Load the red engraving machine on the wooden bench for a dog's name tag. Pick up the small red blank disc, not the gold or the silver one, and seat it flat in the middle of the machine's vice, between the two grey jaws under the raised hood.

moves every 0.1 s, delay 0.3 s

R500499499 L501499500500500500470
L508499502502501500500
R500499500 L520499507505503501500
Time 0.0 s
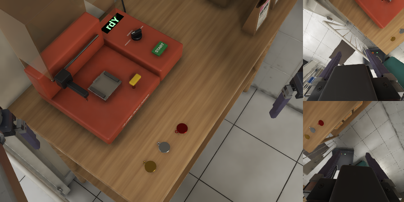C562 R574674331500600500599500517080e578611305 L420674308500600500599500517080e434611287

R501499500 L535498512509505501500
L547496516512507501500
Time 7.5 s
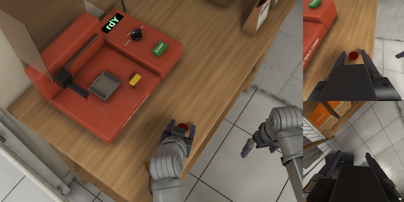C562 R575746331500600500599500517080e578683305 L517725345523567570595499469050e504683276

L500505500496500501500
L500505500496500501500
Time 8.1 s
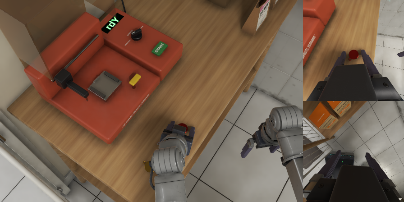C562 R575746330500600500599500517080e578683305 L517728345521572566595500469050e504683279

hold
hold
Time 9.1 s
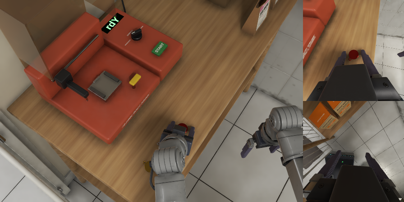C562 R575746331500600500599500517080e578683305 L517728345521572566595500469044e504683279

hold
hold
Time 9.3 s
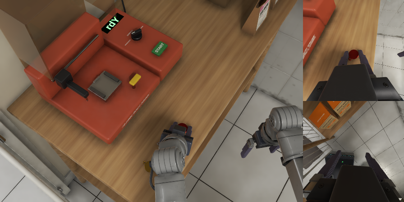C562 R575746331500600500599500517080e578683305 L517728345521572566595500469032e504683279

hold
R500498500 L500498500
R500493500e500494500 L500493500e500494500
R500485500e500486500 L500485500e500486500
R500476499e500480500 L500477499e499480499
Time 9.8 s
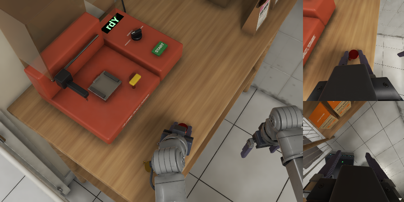C562 R575746331500600500599500517080e578683305 L517728345521572566595500469032e504683279

R500471499e500476500 L500471499e499476498
R500469499e500475500 L500469499e499475497
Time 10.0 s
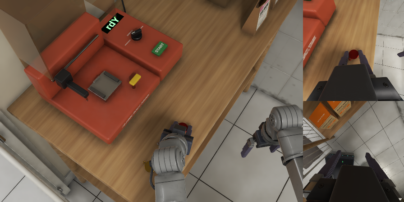C562 R575744331500600500599500517080e578682306 L517727345521572566595500469032e504682279

R500470500e500476500 L500471500e499476498
R500474500e500476500 L500476500e500476502
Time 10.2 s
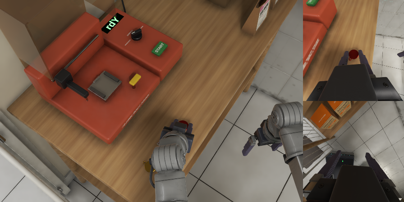C562 R575740331500600500599500517080e578678306 L517722345522572566595500469032e504678279

R500482500e500483500 L500485500e500483503
hold
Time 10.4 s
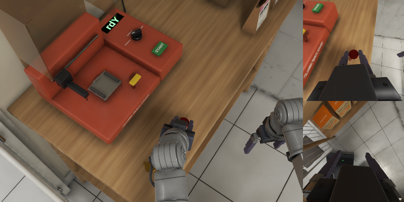C562 R575735331500600500599500517080e578673305 L517717345522571567595500469032e504673279

hold
hold
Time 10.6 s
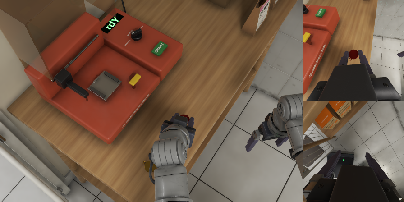C562 R575730331500600500599500517080e578668305 L517712345521572566595500469032e504668279

hold
L495492501505499499500
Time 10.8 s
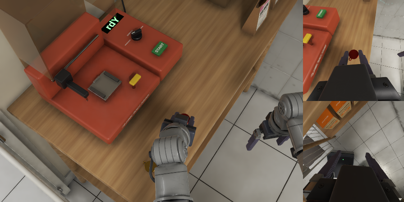C562 R575729331500600500599500517080e578666306 L517712345521572566595500469032e505666279

L488484503509498497500
L478476506513496496500
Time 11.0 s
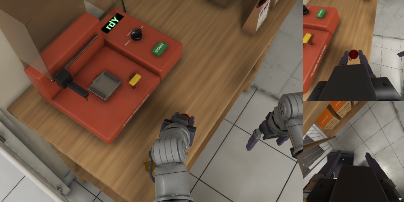C562 R575729331500600500599500517080e578666306 L517712345521572566595500469032e504666279

L469472509515493496500
L460472512515489496500
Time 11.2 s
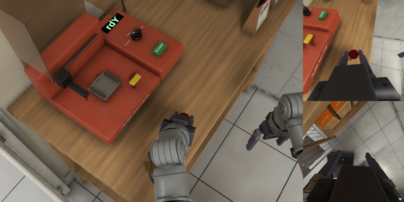C562 R575729331500600500599500517080e578666306 L516710346521570568595500470032e504666279

L453474514514486497500
L449479517511483498500
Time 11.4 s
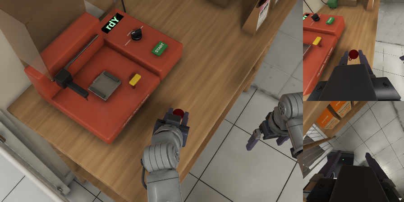C562 R575729331500600500599500517080e578666306 L511706347521563575596500473032e501666276

L446484519508482500500
L445491522504481500500
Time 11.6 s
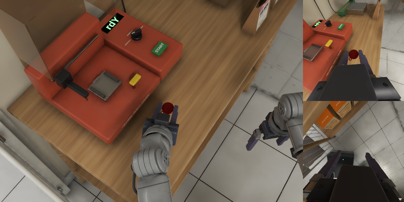C562 R575729331500600500599500517080e578666306 L503701349517554582598500481032e497666274

L445496523501482500500
L447503526498483500500
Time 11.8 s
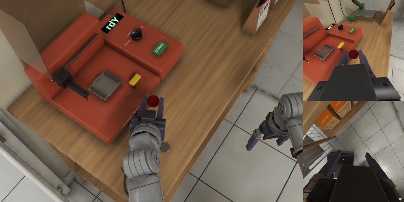C562 R575729331500600500599500517080e578666306 L492697353507549587600499492032e493666273

L451510527494485500500
L459519528489488498500
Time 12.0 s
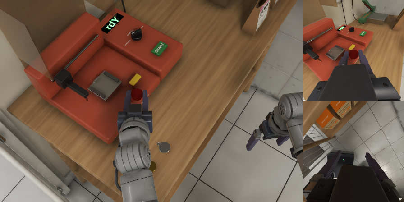C562 R575729331500600500599500517080e578666306 L481696357496547588600499505032e489666276

L466525526486491497500
L478524519486495497500
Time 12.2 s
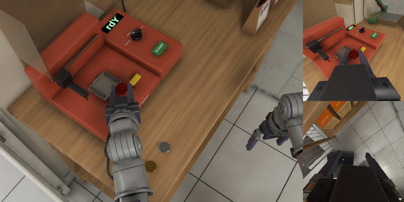C562 R575729331500600500599500517080e578666306 L471697362487548587599499516032e485666282

R500499499 L489519511489498498500
L498510503493500499500
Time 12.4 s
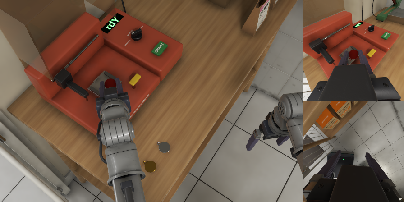C562 R575729331500600500599500517080e578666306 L463701368481555581597499523032e481666290

L500503500
hold
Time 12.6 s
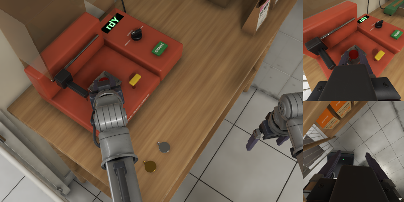C562 R575729331500600500599500517080e578666306 L458706372480563575597500526032e478666299

hold
L500500500
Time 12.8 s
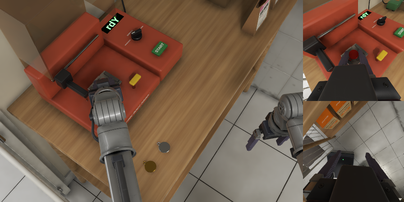C562 R575729331500600500599500517080e578666305 L458708372480566573597500526032e477666302

L500502500498499499500
L500504499497499499500
L501504499497500499500
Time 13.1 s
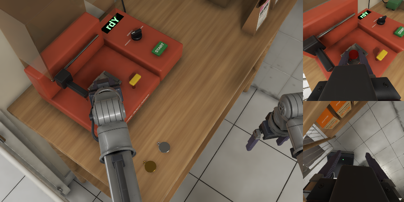C562 R575729331500600500599500517080e578666305 L458708372480566573597500526032e477666302

L501504499497500499500
L500504499497500499500
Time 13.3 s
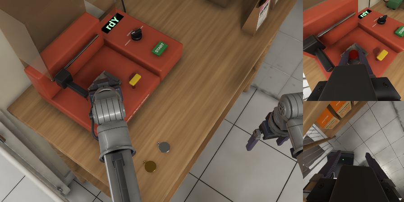C562 R575729331500600500599500517080e578666305 L458709372480567572596500527032e476666303

L500505500496500499500
L500505500496500499500
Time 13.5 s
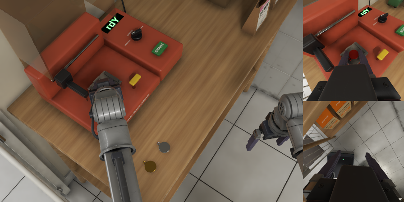C562 R575729331500600500599500517080e578666305 L458710372481569570596500526032e476666304

L500505500496500499500
L500498499501500500500
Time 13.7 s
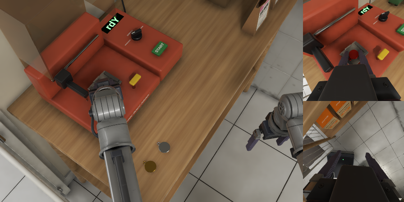C562 R575729331500600500599500517080e578666305 L458711372481570569596500527032e476666305

hold
hold
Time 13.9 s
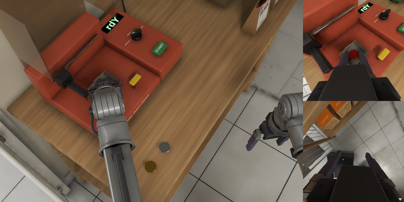C562 R575729330500600500599500517080e578666305 L458712372482572567596500527032e476666306

hold
hold
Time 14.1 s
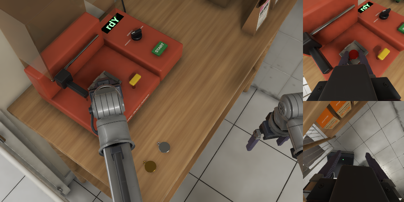C562 R575729331500600500599500517080e578666305 L458711372482571568596500526032e476666306

hold
L500499499500500500510
L500499499500500500506
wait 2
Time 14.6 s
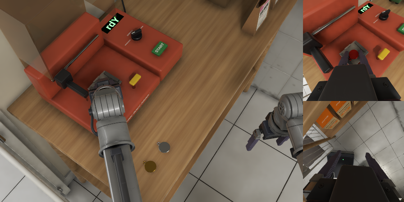C562 R575729331500600500599500517080e578666305 L458711372482571568596500527032e476666306

L497497499501500501500
L498494499503500501500
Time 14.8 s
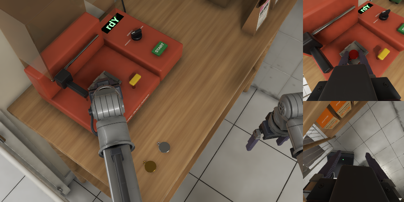C562 R575729331500600500599500517080e578666305 L459711372482571568596499526036e476666305

L499490498505500502500
L501485496508500503500
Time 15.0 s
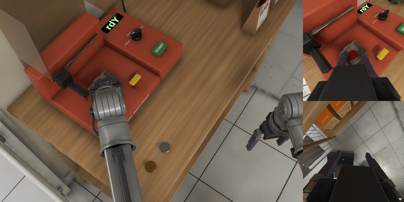C562 R575729331500600500599500517080e578666305 L459711372482571568596499526037e476666306

L505481490510500503500
L511477477513500503500
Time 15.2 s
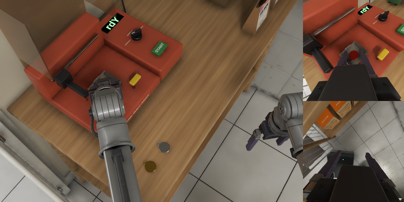C562 R575729331500600500599500517080e578666305 L458710372481569570596500526038e476666305

L518476465512500503540
L522481456509500503540
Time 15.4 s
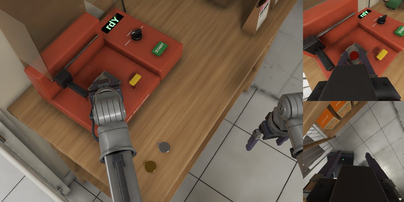C562 R575729331500600500599500517080e578666305 L458707372480565573597500526038e477666302

L524488453506500502540
L524493451503500501540
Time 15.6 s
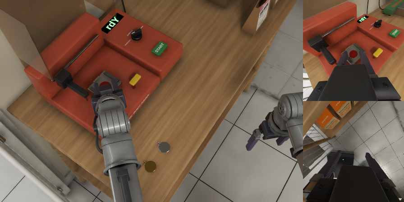C562 R575729331500600500599500517080e578666305 L461703366479558579596500526038e479666296

L523495453502500500540
L520497460501500500540
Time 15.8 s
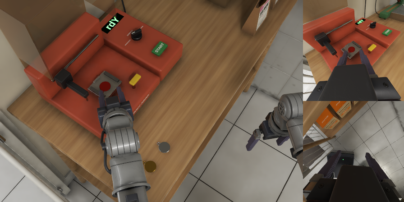C562 R575729330500600500599500517080e578666305 L466700358477553582596501526038e484666285

L514498471501501500533
L508499485
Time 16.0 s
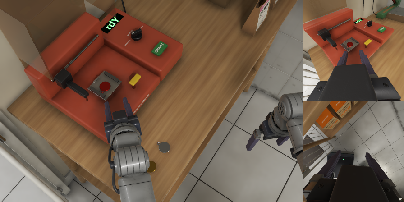C562 R575729331500600500599500517080e578666305 L471699348477551583596500526042e489666274

hold
hold
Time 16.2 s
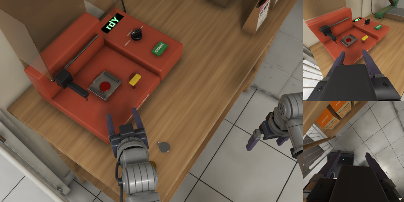C562 R575729330500600500599500517080e578666305 L474698341477551583596500526060e492666265

hold
hold
